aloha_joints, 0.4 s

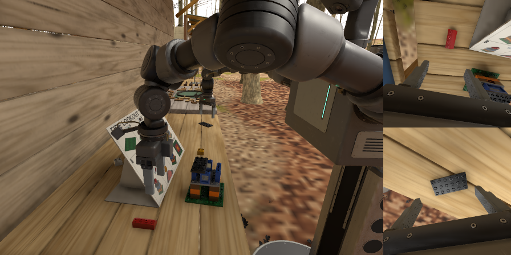R joints 110 69 -133 61 -72 18 -139, 433 -708 838, 0 0 -100, 66 -75 0, 110. L joints 112 18 -122 83 -67 24 -34, 597 201 923, 0 0 -100, -14 -99 0, 73. Torso joints 661. Base. Camera 490 664 1237, 3 -94 -34, -100 -4 1
[1.961, 0.314, -2.137, 1.456, -1.175, 0.415, -0.594, 0.66, 1.917, 1.204, -2.313, 1.070, -1.262, 0.306, -2.421, 1.00, 0.661, 0.000, 0.000, 0.000]

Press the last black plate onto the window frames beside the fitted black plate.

[1.958, 0.313, -2.138, 1.455, -1.173, 0.414, -0.594, 0.66, 1.822, 1.198, -2.249, 1.009, -1.238, 0.304, -2.481, 1.00, 0.663, 0.000, 0.000, 0.000]
